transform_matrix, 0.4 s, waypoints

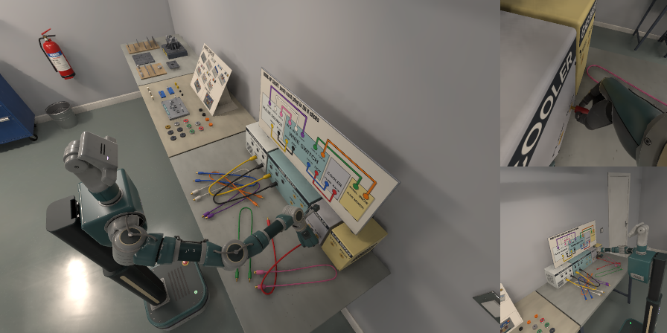R 757 -346 903, 46 11 -88, -7 -98 -17, 4, tips 16 32 124, 16 57 126, 7 45 63, -10 43 56, -22 42 51. Base. Camera 260 -613 1979, 31 57 -76, 88 -47 1
matrix: 0.885 -0.075 0.459 0.757 -0.142 -0.983 0.113 -0.346 0.443 -0.165 -0.881 0.903; gripper: 0.004; thumb: 0.016 0.032 0.124; index: 0.016 0.057 0.126; middle: 0.007 0.045 0.063; ring: -0.010 0.043 0.056; little: -0.022 0.042 0.051
base: 0.000 0.000 0.000

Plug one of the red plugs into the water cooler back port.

matrix: 0.883 -0.064 0.465 0.759 -0.135 -0.983 0.122 -0.346 0.450 -0.170 -0.877 0.903; gripper: 0.000; thumb: 0.023 0.072 0.103; index: 0.025 0.019 0.102; ring: -0.011 0.043 0.055
base: 0.000 0.000 0.001
